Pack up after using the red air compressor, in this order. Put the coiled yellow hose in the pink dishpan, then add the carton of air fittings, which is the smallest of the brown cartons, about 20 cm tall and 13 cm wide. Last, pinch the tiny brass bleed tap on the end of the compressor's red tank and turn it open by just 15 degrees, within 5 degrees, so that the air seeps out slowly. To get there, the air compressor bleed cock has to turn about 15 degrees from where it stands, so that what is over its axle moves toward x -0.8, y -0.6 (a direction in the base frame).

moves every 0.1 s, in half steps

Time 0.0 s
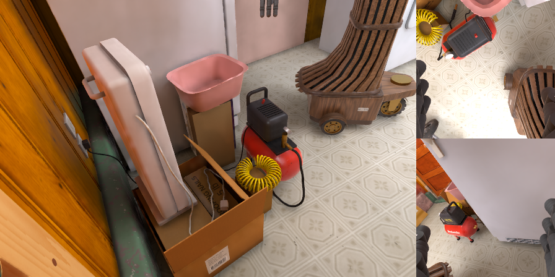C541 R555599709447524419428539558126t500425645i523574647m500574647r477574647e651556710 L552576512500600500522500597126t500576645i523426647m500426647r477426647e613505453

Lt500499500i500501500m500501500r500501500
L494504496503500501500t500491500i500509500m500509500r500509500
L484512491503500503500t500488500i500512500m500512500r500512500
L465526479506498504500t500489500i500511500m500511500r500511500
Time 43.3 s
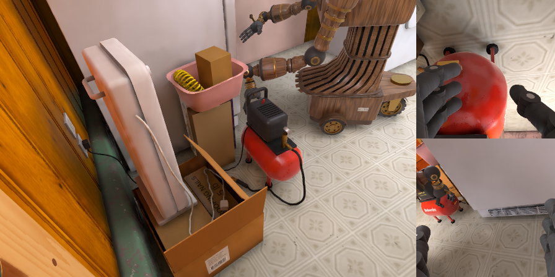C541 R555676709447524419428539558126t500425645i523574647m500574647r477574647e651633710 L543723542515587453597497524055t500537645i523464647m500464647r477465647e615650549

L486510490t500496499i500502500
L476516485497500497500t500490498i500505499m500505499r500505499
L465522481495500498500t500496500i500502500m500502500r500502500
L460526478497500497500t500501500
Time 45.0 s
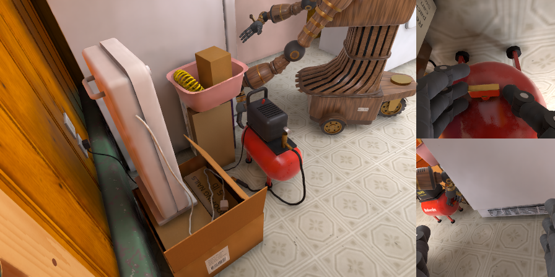C541 R555676709447524419428539558126t500425645i523574647m500574647r477574647e651633710 L531736533519583448597493525036t500527645i523476647m500474647r477474647e589639548

L502500499t500498499i500499499m500501499r500500499
Lt500491496i500501498m500505497r500504498
Lt500483493i500506497m500510496r500509497
Lt500483493m500511496r500510497
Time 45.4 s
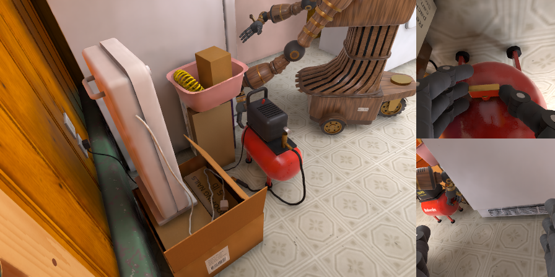C541 R555676709447524419428539558126t500425645i523574647m500574647r477574647e651633710 L531736533519583448597493525032t500524643i523479645m500474646r477474646e589639548

Lt500481493i500509498m500515496r500514496
L502498499
L504498499r500515497
Lm500517496
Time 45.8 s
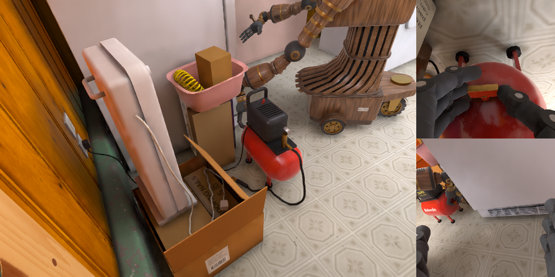C541 R555676709447524419428539558126t500425645i523574647m500574647r477574647e651633710 L531736533519583448597493524031t500522643i523487643m500473646r477474646e590640548

Li500502500
hold
hold
L504500499496498506500t500481493m500518495r500516496
L504500501494498513500
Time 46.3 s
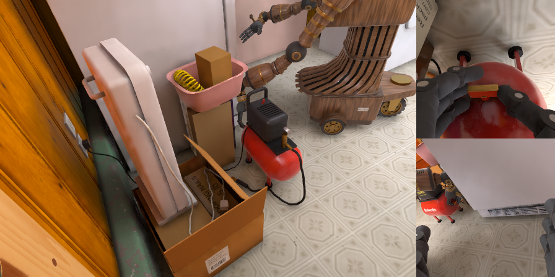C541 R555676709447524419428539558126t500425645i523574647m500574647r477574647e651633710 L531736533516583446597497523031t500522643i523489643m500473647r477475647e591641548

L506500500492498520500
L506500498489496523500i500501500m500520495
L504500499488496526500
L504500499489498527500t500483494m500522493r500516495
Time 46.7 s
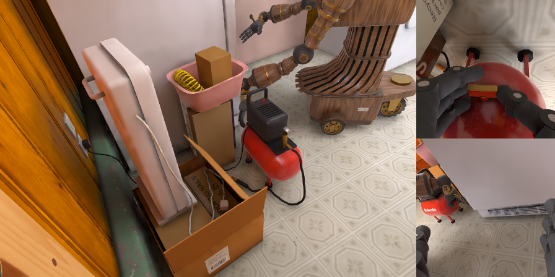C541 R555676709447524419428539558126t500425645i523574647m500574647r477574647e651633710 L531737533502580441596515523030t500521643i523489643m500473648r477475647e600645549

L504500499489498527500
L504500499488496526500
L503500497489496523500
L503500497492496520500
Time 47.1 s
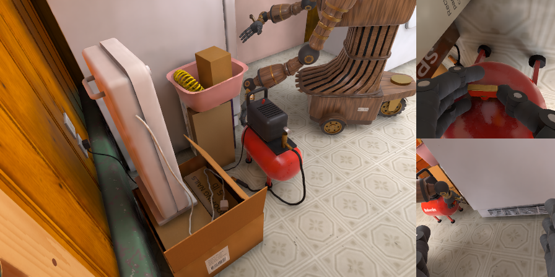C541 R555676709447524419428539558126t500425645i523574647m500574647r477574647e651633710 L532737534489575435592532521030t500521643i523490643m500473648r477476646e608648551

L503500497496498512500
hold
hold
L500500500500500500500
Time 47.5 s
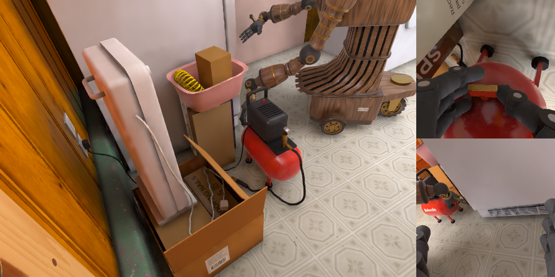C541 R555676709447524419428539558126t500425645i523574647m500574647r477574647e651633710 L532737534487574434591535520030t500521643i523490643m500473648r477477646e609648551

Lr500514497
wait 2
Lt500485495m500518495r500510498
Lt500493498m500508498r500504499
Lt500501500m500499500r500499500
Lt500502500i500498500m500498500r500498500
Lt500503500i500496500m500497499r500497500
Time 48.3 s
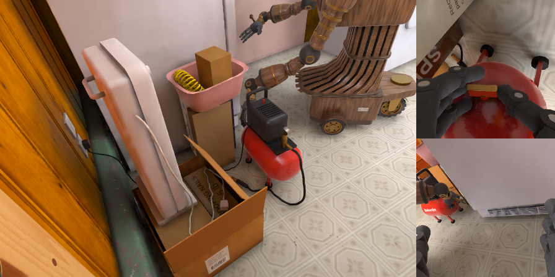C541 R555676709447524419428539558126t500425645i523574647m500574647r477574647e651633710 L532737534487574434592535520034t500522644i523489643m500471649r477477646e609648552

Lt500504500i500495500m500497499r500495500
Lt500509500i500486502m500495499r500492500
L500498500t500508501i500485503m500498499r500495500
Li500487503m500500499
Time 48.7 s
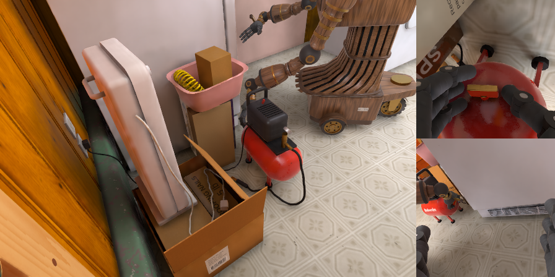C541 R555676709447524419428539558126t500425645i523574647m500574647r477574647e651633709 L532737534486574434591535521045t500529644i523478645m500467647r477470646e609648551

Li500492502
Lt500503501i500494501m500500499r500497501
L501496502500498500500t500511500i500487500m500491500r500489500
L502492506t500518500i500482500m500484500r500482500
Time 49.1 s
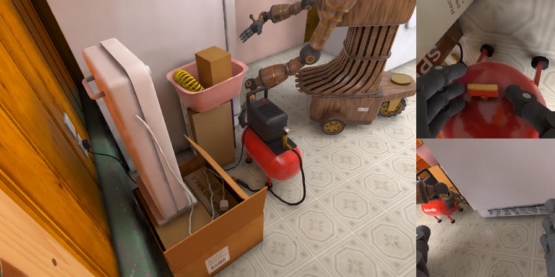C541 R555676709447524419428539558126t500425645i523574647m500574647r477574647e651633710 L532737534487574434591535521050t500534645i523467647m500466646r477467647e609648551

L501480515504498499500r500485500
L503466520506500498500
L502448516507502495500
L501434510508502493500
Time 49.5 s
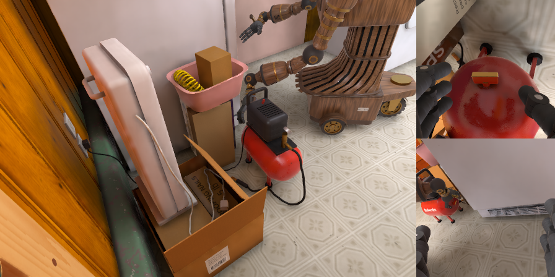C541 R555676709447524419428539558126t500425645i523574647m500574647r477574647e651633710 L532729537488576437592533522078t500549645i523453647m500453647r477453647e614649552

L499428504508500493500i500499500
L499428503508500493500
L498442501506502494500
L500462500
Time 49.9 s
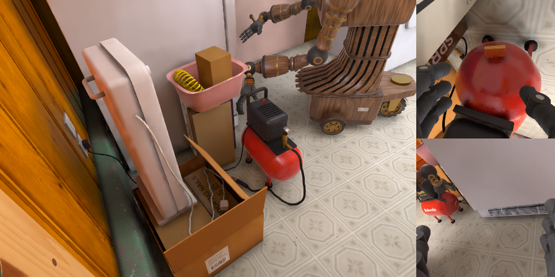C541 R555676709447524418428539558126t500425645i523574647m500574647r477574647e651633710 L532714538492581442594526523079t500549645i523452647m500452647r477452647e619650551

L500480500502500499500
hold
L500498500
hold
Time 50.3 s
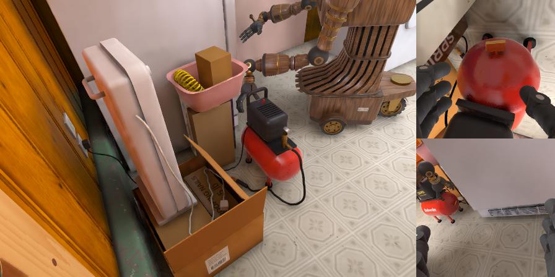C541 R555676709447524419428539558126t500425645i523574647m500574647r477574647e651633710 L532712538492582443594526523079t500549645i523452647m500452647r477452647e619651551

hold
hold
hold
hold
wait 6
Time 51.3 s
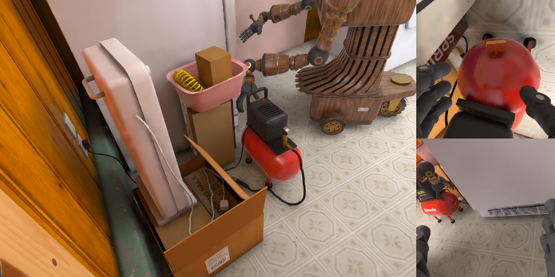C541 R555676709447524419428539558126t500425645i523574647m500574647r477574647e651633710 L532712538492581443594526523079t500549645i523452647m500452647r477452647e619650551

hold
hold
hold
hold
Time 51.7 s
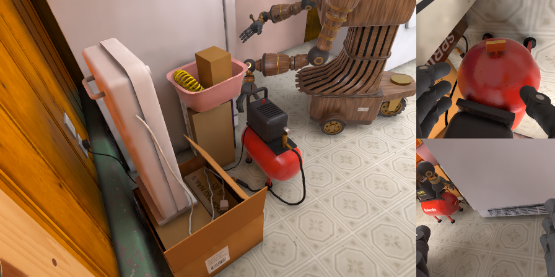C541 R555676709447524419428539558126t500425645i523574647m500574647r477574647e651633710 L532712538492581443594526523079t500549645i523452647m500452647r477452647e619650551

done
